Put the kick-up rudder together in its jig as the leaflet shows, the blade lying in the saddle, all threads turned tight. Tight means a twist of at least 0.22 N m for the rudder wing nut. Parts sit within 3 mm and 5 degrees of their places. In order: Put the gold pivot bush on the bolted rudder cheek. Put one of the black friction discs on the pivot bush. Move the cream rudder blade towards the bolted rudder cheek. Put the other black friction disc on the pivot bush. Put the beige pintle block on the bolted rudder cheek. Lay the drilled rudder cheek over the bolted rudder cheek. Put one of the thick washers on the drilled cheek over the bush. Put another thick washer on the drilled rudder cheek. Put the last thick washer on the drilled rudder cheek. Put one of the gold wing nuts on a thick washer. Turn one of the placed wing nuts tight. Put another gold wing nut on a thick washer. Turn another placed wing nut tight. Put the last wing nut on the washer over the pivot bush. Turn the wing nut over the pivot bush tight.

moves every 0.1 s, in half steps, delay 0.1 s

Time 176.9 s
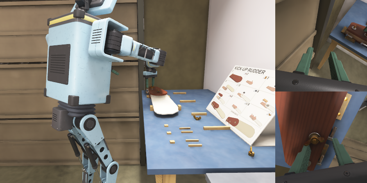C513 R526575594500600500416500446048e535512516 L455551627575558533540500408035e344550600

R510502490
R503500530
R497500533
hold
R500500500
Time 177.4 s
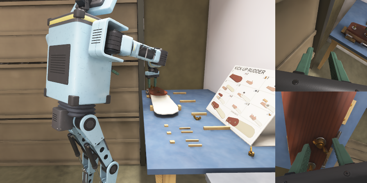C513 R528575595500600500416500446048e533512518 L455551627575558533540500408035e344550600

hold
R500500500500494500500
R499502503500454500500
R501502502500412500500
R500502500502394499500
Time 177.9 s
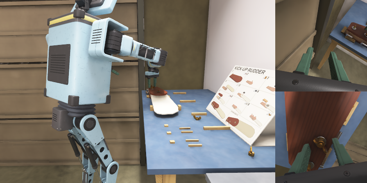C513 R528575595500600500425500434048e533511518 L455551627575558533540500408035e344550600

R502502499502390499500
R502502499500390500500
R500500500500390500500
R498502501502390499500
R500502500502390499500
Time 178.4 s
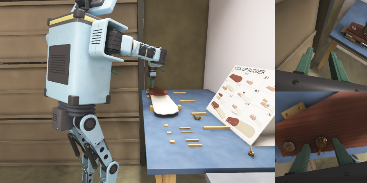C513 R528576595500600500528500404048e534510519 L455551627575558533540500408035e344550600

R500502500500392500500
R500502500499392498500
R500502500502390499500
R500502500502390499500
R500502500502390499500
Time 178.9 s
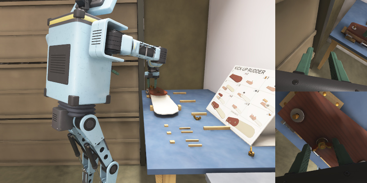C513 R528576595500600500597500476048e534508519 L455551627575558533540500408035e344550600

R500502500500390500500
R500502500500390500500
R500502500500406500460
R500502500500482500460
R500502500500562500462e500496500
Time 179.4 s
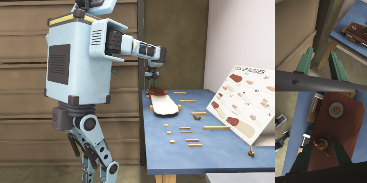C513 R528577595500600500579500561038e534508519 L455551627575558533540500408035e344550600

R500502500500600500500
R500500500500608500500
R500500500500608500500
R500500500498606501500
R497500499499606503500
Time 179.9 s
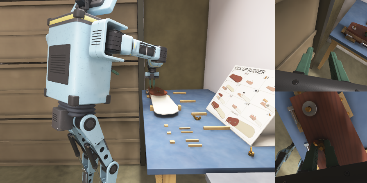C513 R528577595501600500599499483016e534508519 L455551627575558533540500408035e344550600

R497500499501606502500
R497500499501606502500
R498500501499600503500
R498500501499562503500
R498500501500522500500
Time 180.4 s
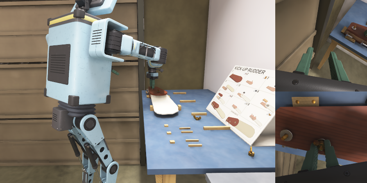C513 R528577595500600500535500406016e533510519 L455551627575558533540500408035e344550600

hold
hold
R498500501501526502500
R498500501501552502500
R498500501501562502500
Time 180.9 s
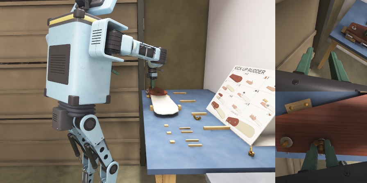C513 R528577595500600500524500403016e533510519 L455551627575558533540500408035e344550600

R498500501500558500500
R498500501500538500500
hold
hold
R498500501501526502500
